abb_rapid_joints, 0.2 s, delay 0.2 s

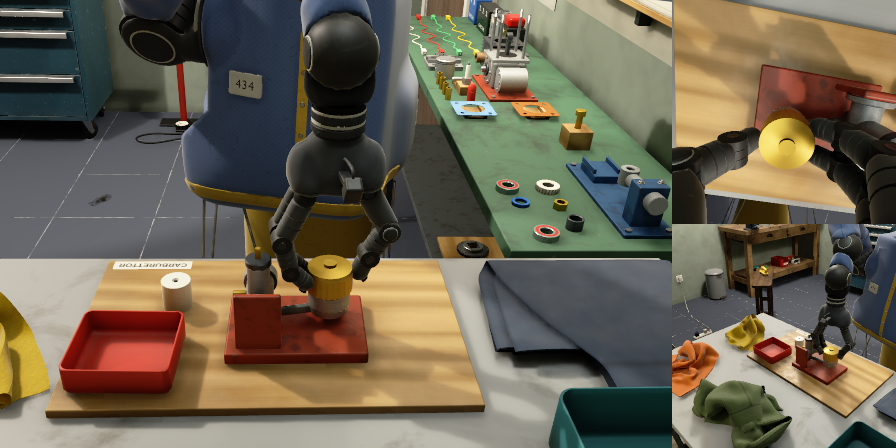R joints 147 -8 -129 108 -29 41 -83, 588 206 102, 0 -1 -100, 37 -93 1, 46, tips 0 -34 175, 15 35 177, -15 35 177. Torso joints 463. Camera 1281 349 563, -85 -17 -49, -22 98 3
MoveAbsJ [146.9,-7.7,-128.5,108.4,-28.7,40.7,-82.6], vmax, fine, tool0;
g_MoveTo 46.0;
Set_thumb [0.0,-33.7,175.5];
Set_index [15.2,34.9,177.5];
Set_middle [-15.2,34.8,177.5];
Set_torso [462.9];

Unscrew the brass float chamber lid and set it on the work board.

MoveAbsJ [147.3,-7.7,-128.9,108.7,-27.8,40.6,-118.4], vmax, fine, tool0;
g_MoveTo 31.4;
Set_thumb [0.0,-19.2,171.5];
Set_index [15.2,22.4,174.9];
Set_middle [-15.2,22.3,174.9];
